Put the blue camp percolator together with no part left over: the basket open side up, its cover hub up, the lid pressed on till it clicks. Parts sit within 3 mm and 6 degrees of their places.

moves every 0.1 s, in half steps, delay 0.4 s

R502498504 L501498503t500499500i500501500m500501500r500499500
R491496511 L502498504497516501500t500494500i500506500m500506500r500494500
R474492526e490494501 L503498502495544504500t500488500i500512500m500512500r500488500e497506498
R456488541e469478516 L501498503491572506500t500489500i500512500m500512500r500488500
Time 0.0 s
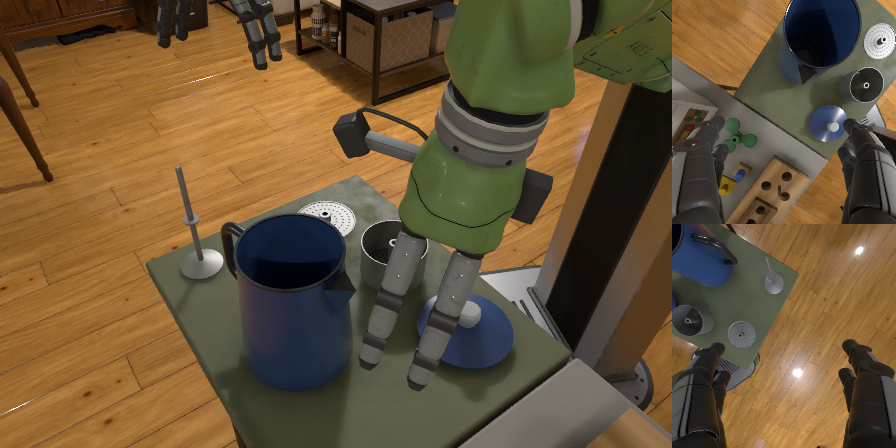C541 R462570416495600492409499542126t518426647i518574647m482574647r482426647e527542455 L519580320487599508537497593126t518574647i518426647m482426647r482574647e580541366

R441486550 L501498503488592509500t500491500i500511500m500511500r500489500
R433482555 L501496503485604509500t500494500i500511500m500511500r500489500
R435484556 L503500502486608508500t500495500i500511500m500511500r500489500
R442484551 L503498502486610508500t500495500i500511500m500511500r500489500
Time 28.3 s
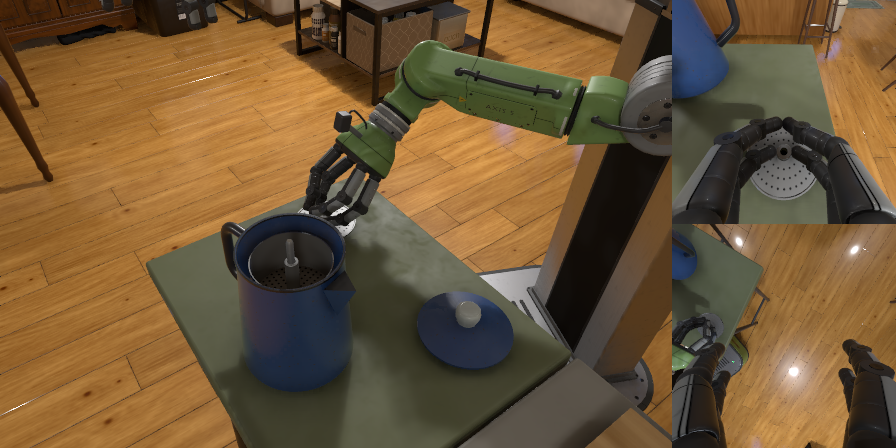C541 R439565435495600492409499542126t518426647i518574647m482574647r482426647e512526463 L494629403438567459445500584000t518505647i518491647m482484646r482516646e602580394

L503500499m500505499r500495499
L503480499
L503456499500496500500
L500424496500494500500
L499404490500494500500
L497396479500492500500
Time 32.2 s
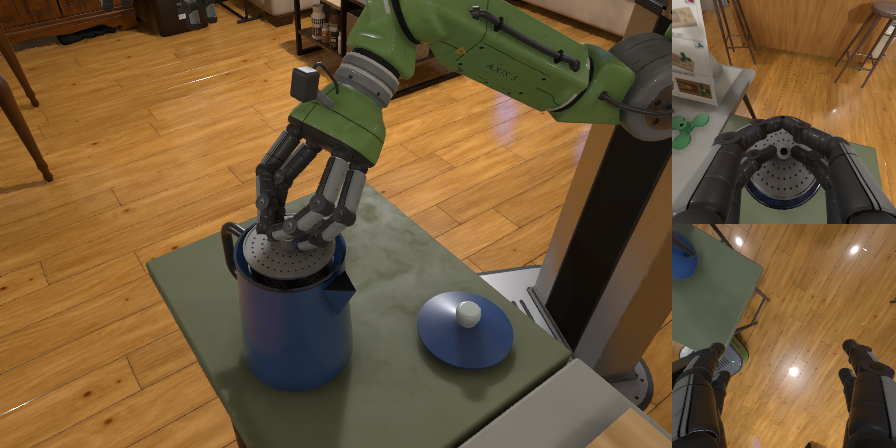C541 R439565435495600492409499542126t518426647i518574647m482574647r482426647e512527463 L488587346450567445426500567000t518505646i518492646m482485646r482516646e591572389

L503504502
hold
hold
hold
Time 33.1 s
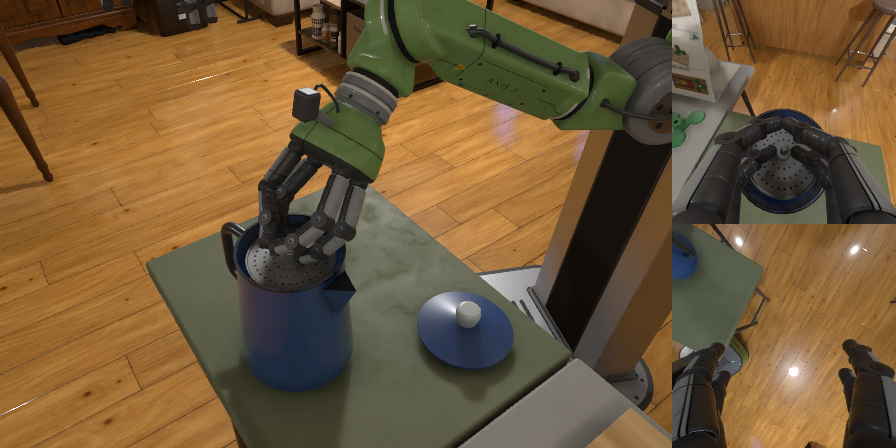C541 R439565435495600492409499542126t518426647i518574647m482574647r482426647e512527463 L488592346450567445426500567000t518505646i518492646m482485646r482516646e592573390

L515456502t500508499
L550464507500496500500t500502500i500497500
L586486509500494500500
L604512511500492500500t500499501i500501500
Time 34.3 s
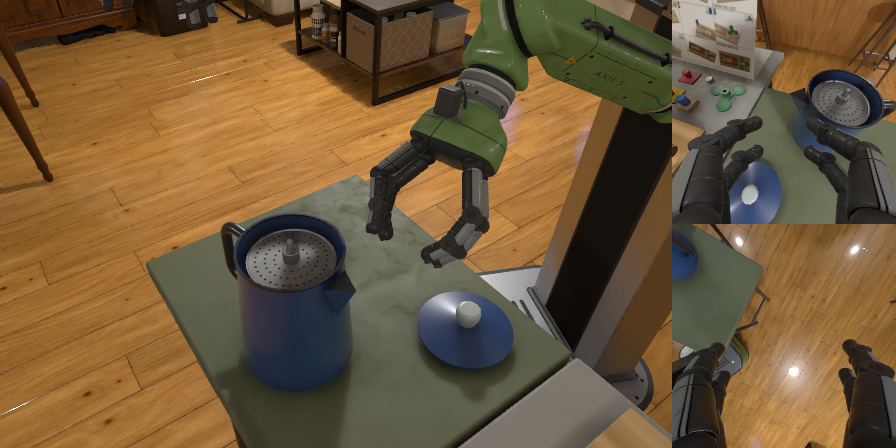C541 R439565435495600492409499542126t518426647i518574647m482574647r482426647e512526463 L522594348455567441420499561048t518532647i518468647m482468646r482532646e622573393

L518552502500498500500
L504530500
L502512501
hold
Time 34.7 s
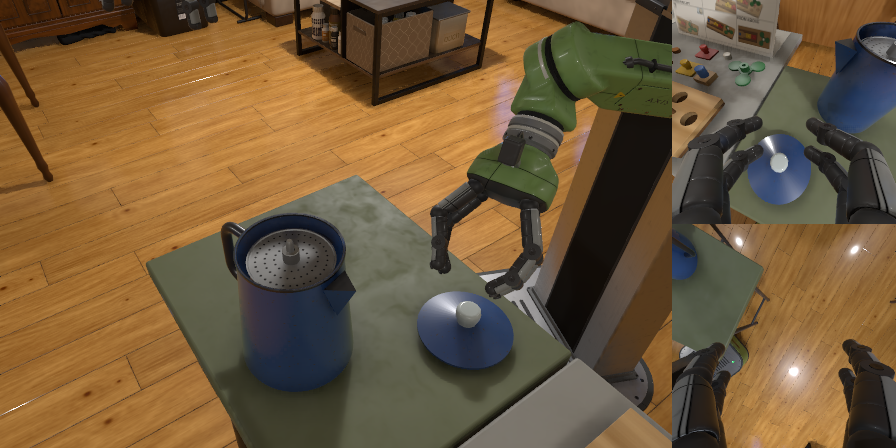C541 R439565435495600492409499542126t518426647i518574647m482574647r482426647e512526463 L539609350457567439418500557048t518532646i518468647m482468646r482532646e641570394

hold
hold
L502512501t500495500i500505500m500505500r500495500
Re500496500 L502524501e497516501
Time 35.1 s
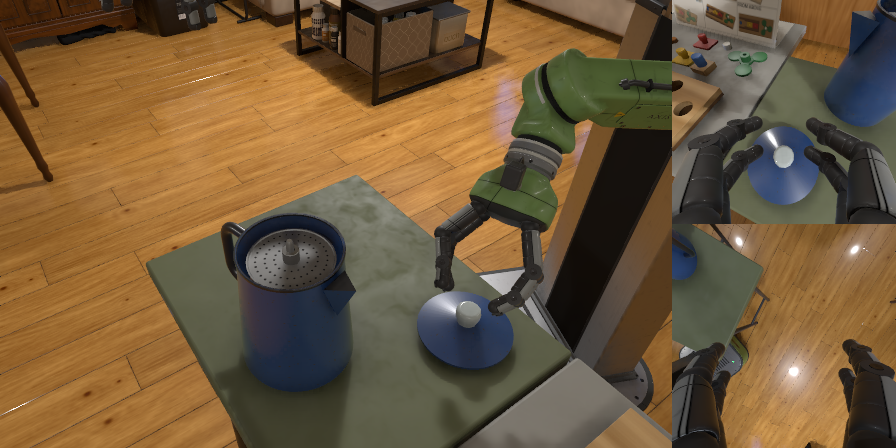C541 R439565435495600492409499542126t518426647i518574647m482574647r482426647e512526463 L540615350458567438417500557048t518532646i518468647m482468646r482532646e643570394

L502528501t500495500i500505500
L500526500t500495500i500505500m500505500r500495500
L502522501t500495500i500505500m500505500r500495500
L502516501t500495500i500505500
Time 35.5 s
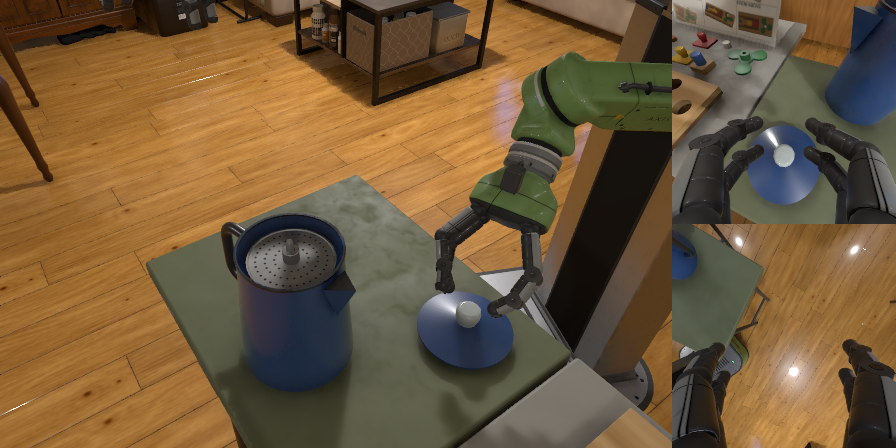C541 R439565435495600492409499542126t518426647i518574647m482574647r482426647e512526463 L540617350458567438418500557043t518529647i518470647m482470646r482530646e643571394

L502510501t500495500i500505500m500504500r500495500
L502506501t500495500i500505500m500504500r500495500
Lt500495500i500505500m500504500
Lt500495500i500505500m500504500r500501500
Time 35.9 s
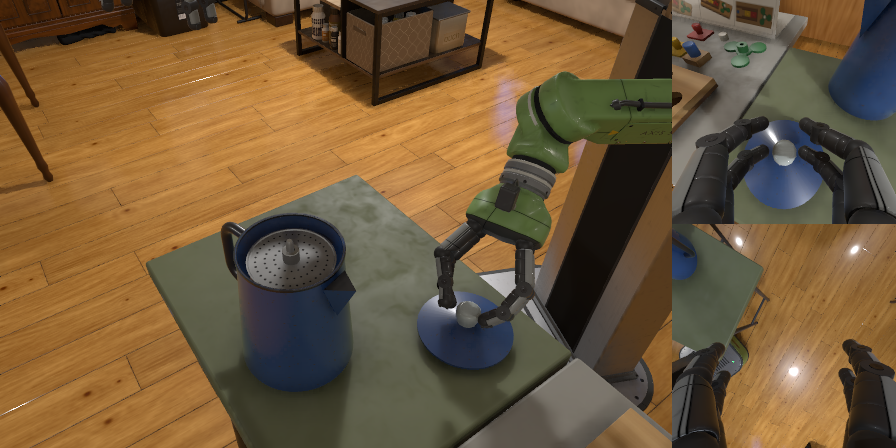C541 R439565435495600492409499542126t518426647i518574647m482574647r482426647e512526463 L540622350458567438417500556031t518523646i518476647m482476646r482525646e643573394

Lt500495500i500505500m500499500
Lt500495500i500505500m500499500
Lt500495500i500505500
Lt500495500i500505500
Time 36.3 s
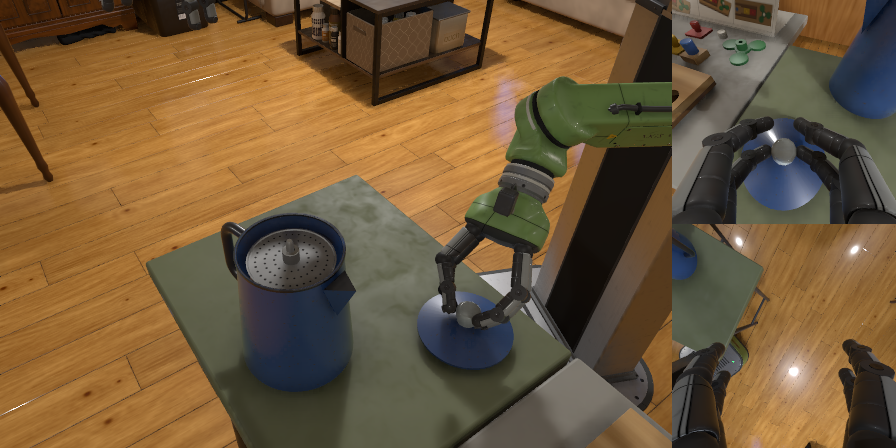C541 R439565435495600492409499542126t518426647i518574647m482574647r482426647e512526463 L540623350458567438418500557019t518517646i518482647m482479647r482522647e643573394

Lt500495500i500506500
Lt500495500i500506500
Lt500496500i500506500
Lt500498499i500504498m500505499r500495499
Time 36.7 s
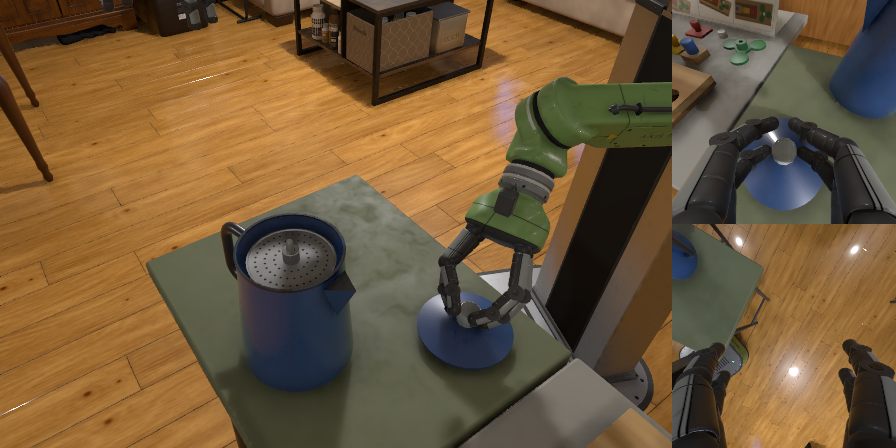C541 R439565435495600492409499542126t518426647i518574647m482574647r482426647e512526463 L540623350458567438418500557007t518511646i518487647m482478647r482523647e643573394

Lt500490495i500516492m500518494r500482494
Lt500498500i500503499m500505500r500499500
Lt500497499i500505498m500503499r500497499
Li500506498m500504499r500496499
L502496501e497486501
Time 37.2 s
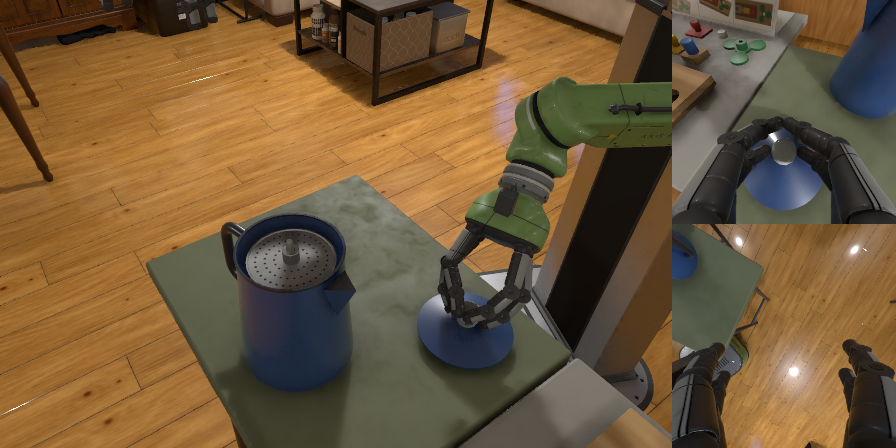C541 R439565435495600492409499542126t518426647i518574647m482574647r482426647e512526463 L540623350458567438418500557000t518506647i518493647m482479647r482522646e643573394

L502478501e499484502
L502454501500502500500
L500428500i500505498
Re500496500 L494404499500504500500e495502504
Re500494500 L488398500500504500500e482514503
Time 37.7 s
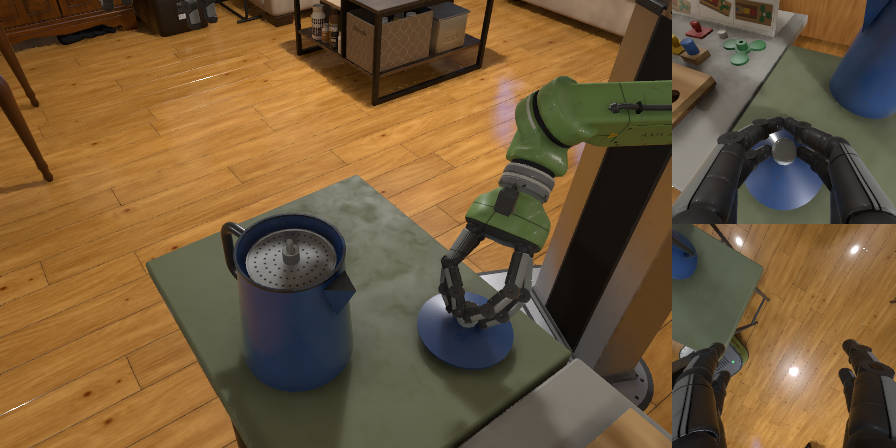C541 R439564435495600492409499542126t518426647i518574647m482574647r482426647e512526463 L540622350458567438418500557000t518506647i518493647m482480647r482522646e643572394

L481398500500504500500e465512499
L469398497500504500500t500498499e446508497
L455404496500504500500
L440418494500504500500
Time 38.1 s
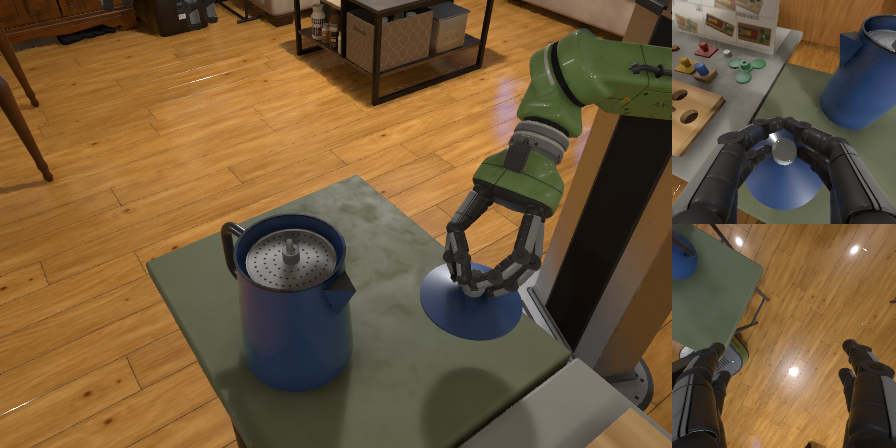C541 R439565435495600492409499542126t518426647i518574647m482574647r482426647e513525464 L539606350456567440419500559000t518506647i518493647m482480647r482522646e643570395

L427432492500506500500
L413450493500506500500
L405470493500504500500
L401482493499504502500i500504498
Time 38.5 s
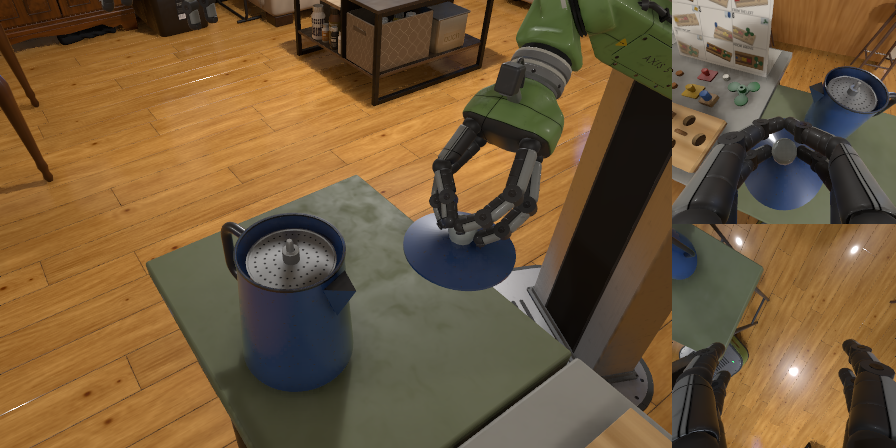C541 R439565435495600492409499542126t518426647i518574647m482574647r482426647e513524464 L531586349454567441421500561000t518506647i518493647m482480647r482522646e633572394

L399490492499506502500
L401496493499506502500t500498498
L407502494499506502500
R503498502 L438514497
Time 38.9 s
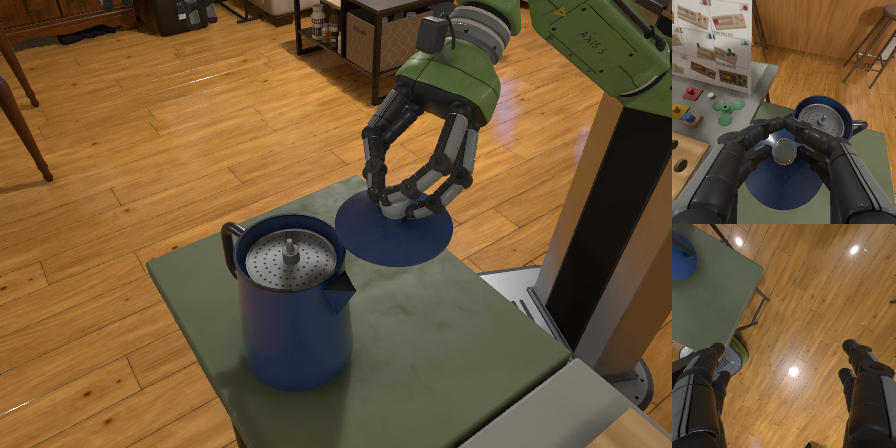C541 R439565435495600492409499542126t518426647i518574647m482574647r482426647e513525464 L511577347453567443423500564000t518506647i518493647m482480647r482522646e610573392

L469522500
L490518501
L499508502
hold
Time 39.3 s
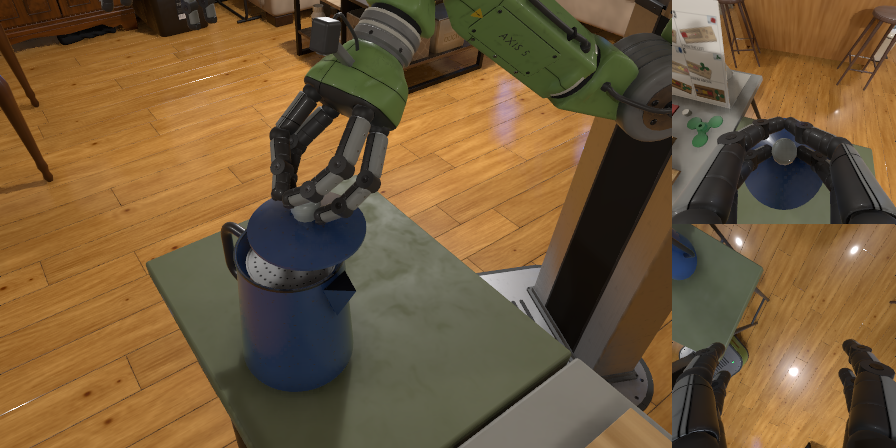C541 R439565435495600492409499542126t518426647i518574647m482574647r482426647e513525464 L491577345451567444425501566000t518507646i518494646m482480647r482522646e590572389

hold
hold
hold
hold
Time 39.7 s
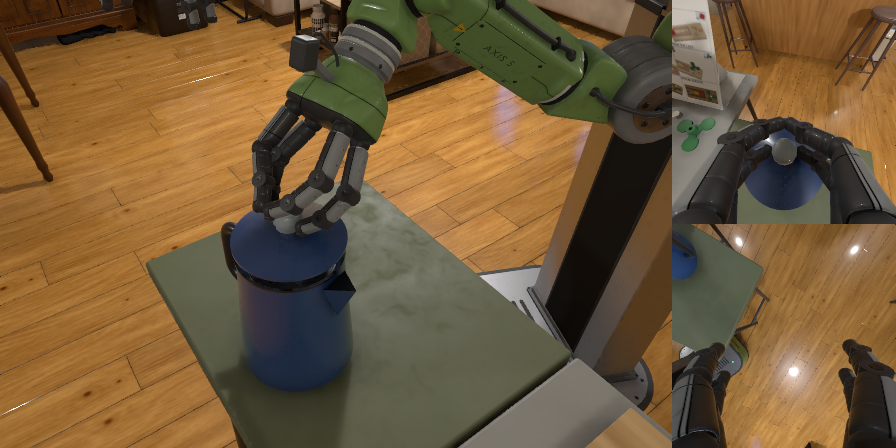C541 R439565435495600492409499542126t518426647i518574647m482574647r482426647e513525464 L488580345450567444425500567000t518507646i518494646m482480647r482522646e588572389

hold
hold
hold
hold
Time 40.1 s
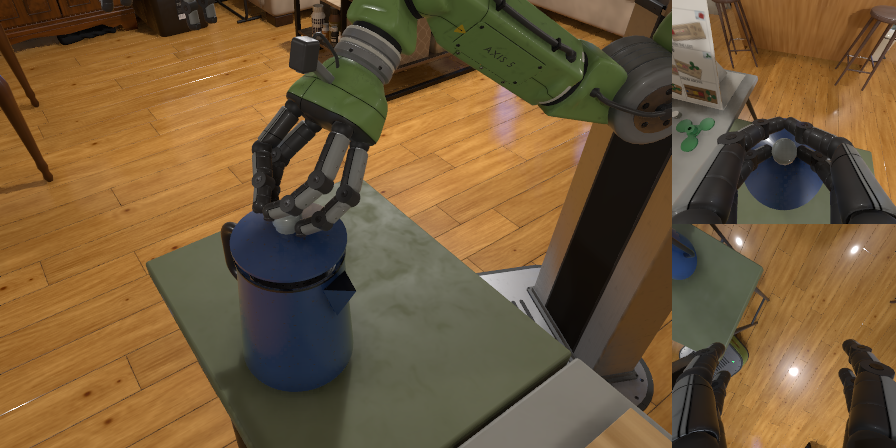C541 R439565435495600492409499542126t518426647i518574647m482574647r482426647e513525464 L488580345450567444426500567000t518507646i518494646m482480647r482522646e588572389

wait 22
L503502502
L503508502
L503512502
L502512501
L502514501t500498499i500503498
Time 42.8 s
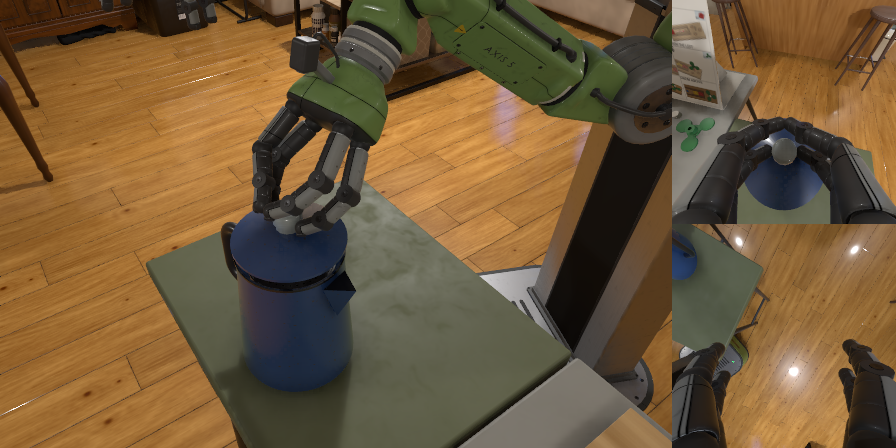C541 R439565435495600492409499542126t518426647i518574647m482574647r482426647e513525464 L488580345450566444426500567000t518507646i518494646m482480647r482522646e588572389

L503518502
L503518502
L503522502
L502530501
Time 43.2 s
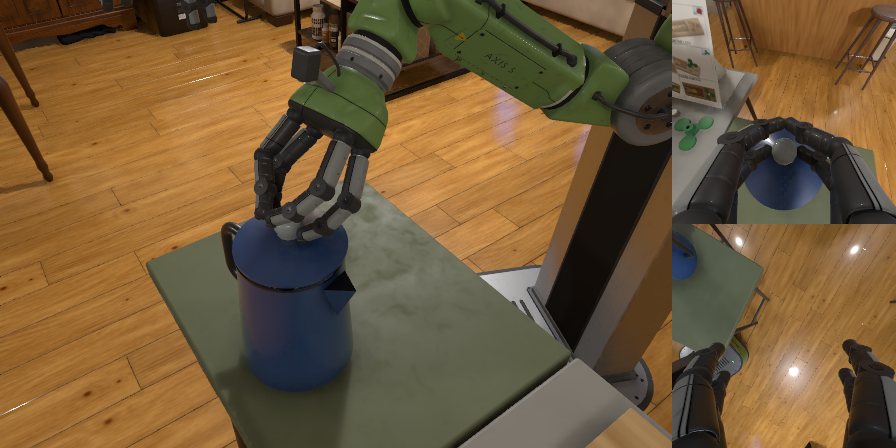C541 R439565435495600492409499542126t518426647i518574647m482574647r482426647e513525464 L488583345450566444426500567000t518507646i518494646m482480647r482522646e589573389

L502536501
L504536500m500505499
hold
hold
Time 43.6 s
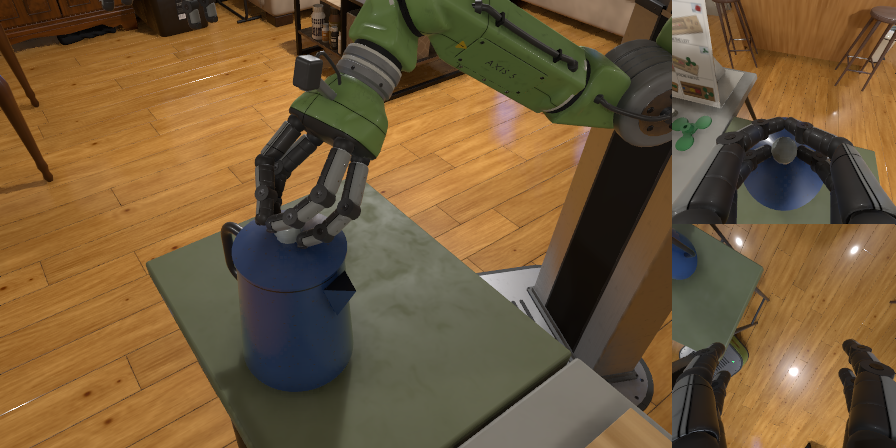C541 R439565436495600492409499542126t518426647i518574647m482574647r482426647e513524464 L488584345449565444426500567000t518507646i518494646m482479646r482522646e590574389

hold
hold
hold
hold
hold
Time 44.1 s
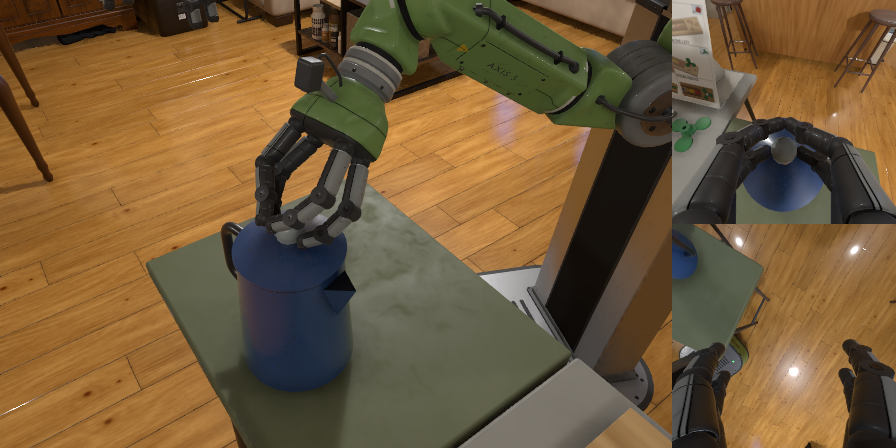C541 R439565436495599492409499542126t518426647i518574647m482574647r482426647e513524464 L488585345449565443426500567000t518507646i518494646m482479646r482522646e590574389

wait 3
L504522500
L504510500
L504500500
L504490500i500504499
L504488500
L503488502
hold
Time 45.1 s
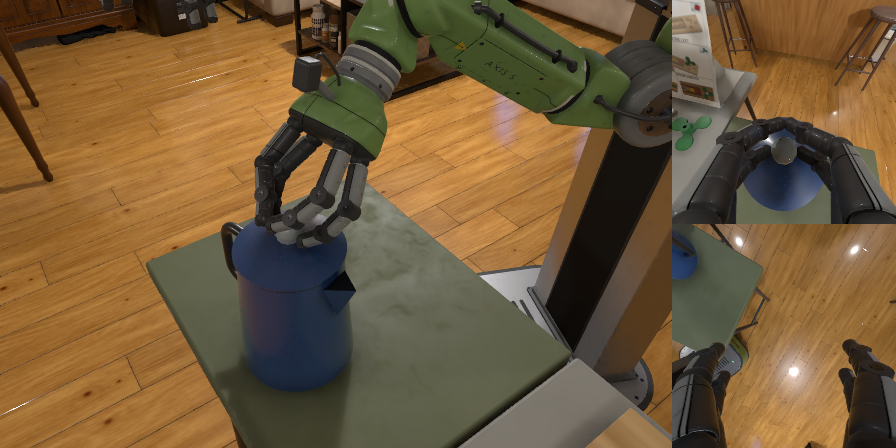C541 R439565435495600492409499542126t518426647i518574647m482574647r482426647e513524464 L488585345450566444426500567000t518507646i518494646m482479646r482522646e590574389

hold
hold
hold
hold
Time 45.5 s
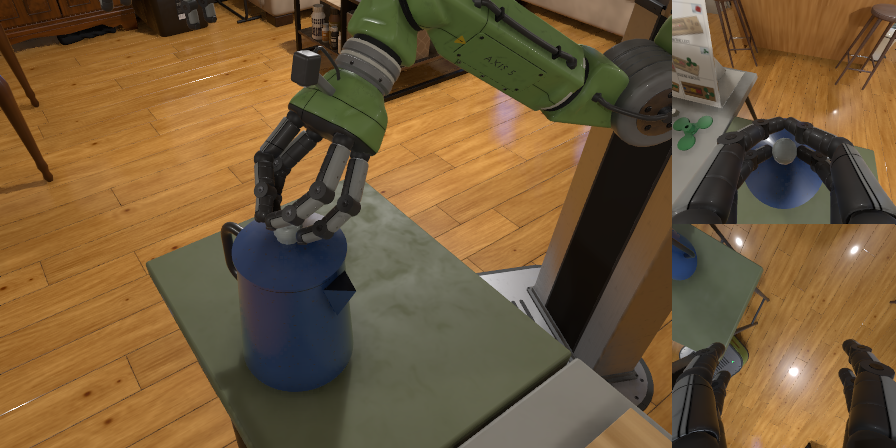C541 R439565435495600492409499542126t518426647i518574647m482574647r482426647e513524464 L488583345450566444426500567000t518507646i518494646m482480646r482522646e589573389

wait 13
L503496499t500499500i500501499m500502499r500497499
Lt500512501i500488501m500494500r500505500
L502496501t500529502i500470502m500482501r500516501
L502492501t500534501i500464501m500477501r500520501
L503476502t500526499m500482500r500517500
L506458506
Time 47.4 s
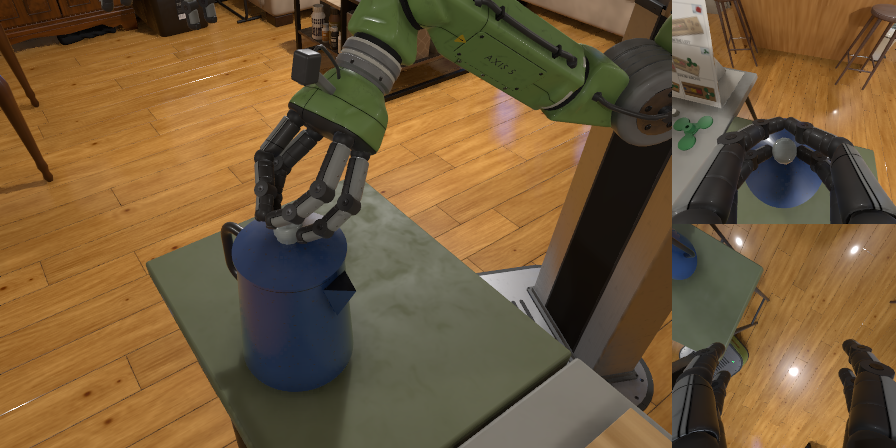C541 R439565435495600492409499542126t518426647i518574647m482574647r482426647e513524464 L488583345450567444426500567000t518507646i518494646m482480646r482522646e589573389

L516442519t500504499
L531434533
L545436549
L551446555t500499500i500501499
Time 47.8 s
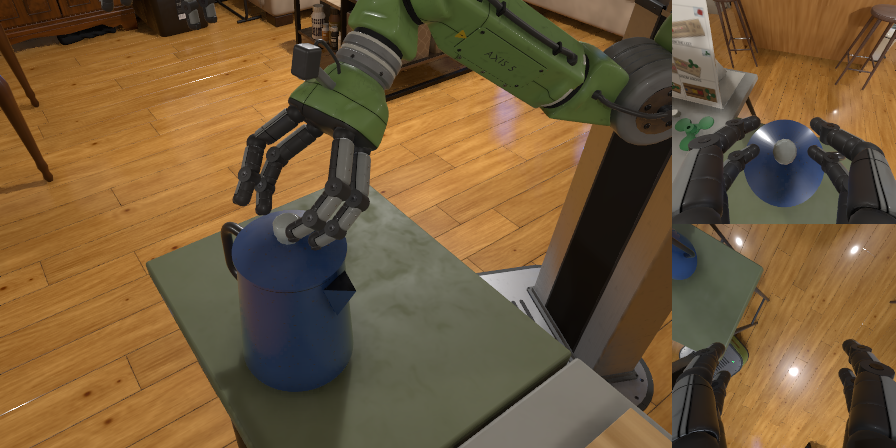C541 R439565435495600492409499542126t518426647i518574647m482574647r482426647e513524464 L488581345450566444426500567062t518540647i518462648m482461647r482539647e589572389

L542460545
L529474532
L514486518
L507496507
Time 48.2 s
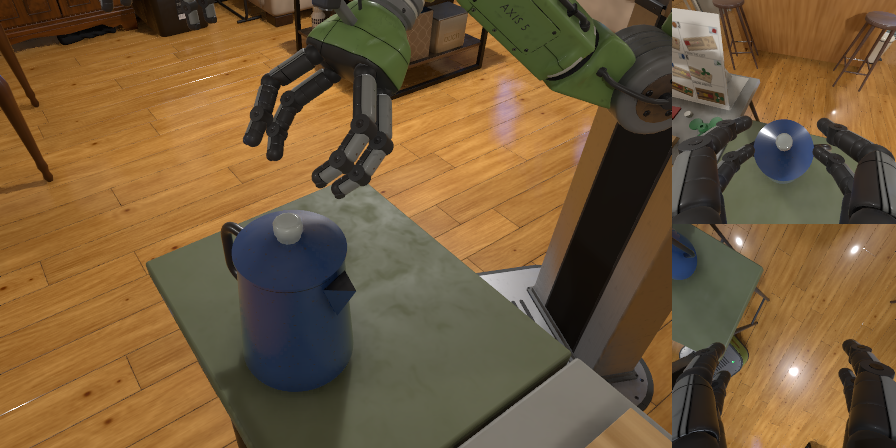C541 R439565435495600492409499542126t518426647i518574647m482574647r482426647e513524464 L494568352450566444426500567072t518544646i518456647m482457647r482543647e590569390

hold
L502498501
hold
hold
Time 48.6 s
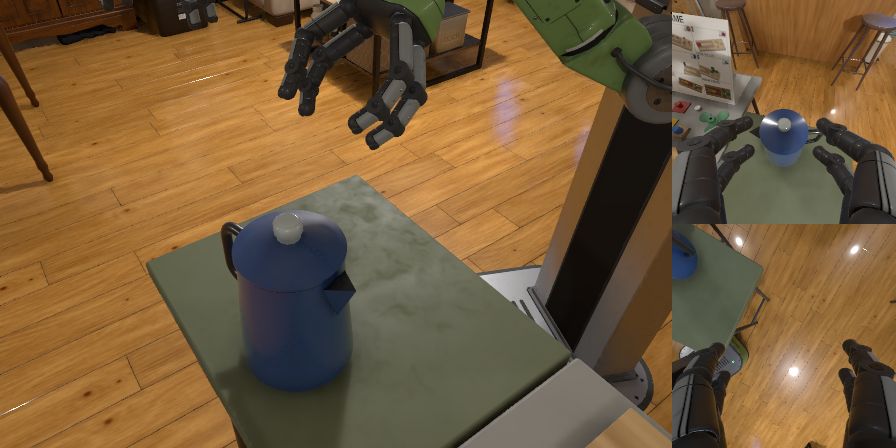C541 R439565435495600492409499542126t518426647i518574647m482574647r482426647e513524464 L501562359450566444426500567070t518543646i518458646m482457647r482543647e593567392

hold
hold
hold
hold
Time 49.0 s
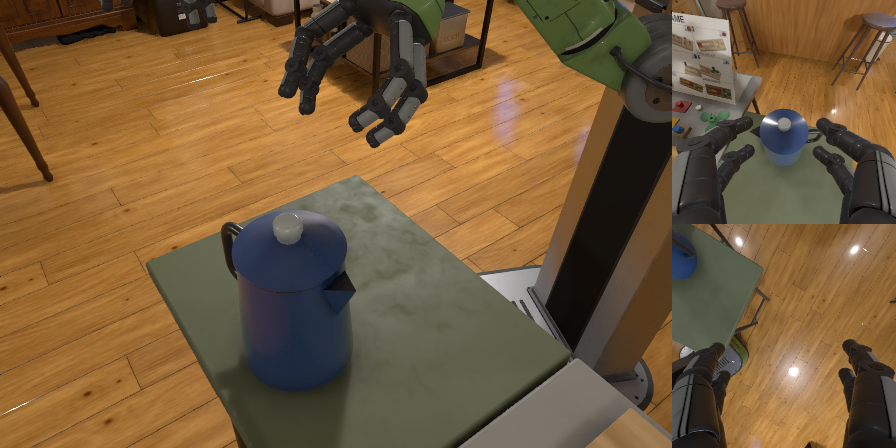C541 R439565435495600492409499542126t518426647i518574647m482574647r482426647e513524464 L501562359450566444426500567070t518543646i518458646m482457647r482543647e593567392

hold
hold
hold
hold
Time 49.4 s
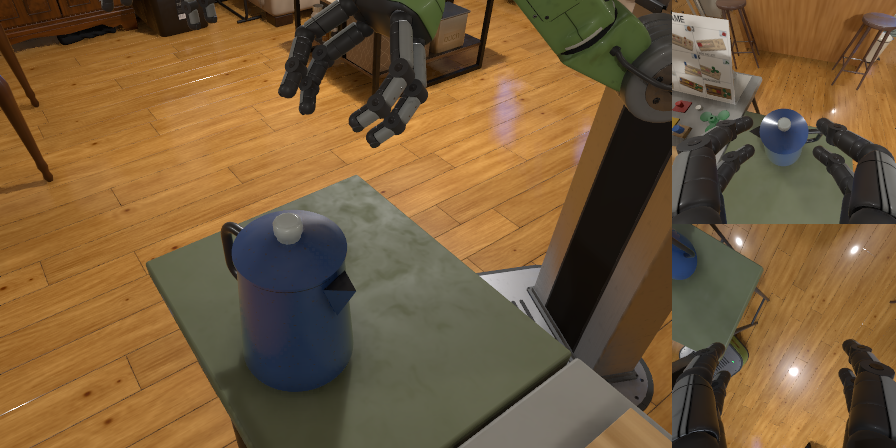C541 R439565435495600492409499542126t518426647i518574647m482574647r482426647e513524464 L501562359450567444426500567070t518543646i518458646m482457647r482543647e593567392

hold
hold
hold
hold
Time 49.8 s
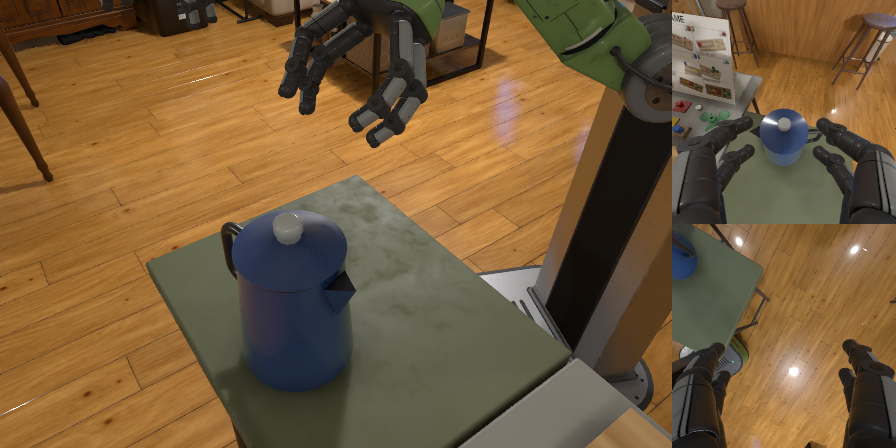C541 R439565435495600492409499542126t518426647i518574647m482574647r482426647e513524464 L501562359450567444426500567070t518543646i518458646m482457647r482543647e593567392

done
